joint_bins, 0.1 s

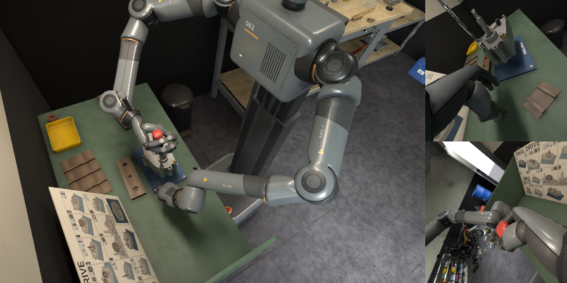R joints 56 54 -86 84 -12 59 169, 452 -2 1147, -79 61 -4, 58 72 -38, 0, tips 13 48 120, 23 42 121, 6 58 128, -15 70 121. L joints 52 46 -86 90 87 -26 -33, 511 71 880, 0 0 -100, -22 97 0, 58, tips 16 -9 124, 27 -84 125, 6 -84 125, -13 -40 67. Torso joints 843. Base. Camera 698 393 1807, -42 -39 -82, -77 62 10

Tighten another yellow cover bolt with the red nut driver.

129 129 127 131 130 125 128 0 128 128 128 128 128 128 128 128 128 128 129 128 128 129 128 129 128 128 128 154 128 128 128 128 128 128 128 128 128 128 128 128 127 128 128 128
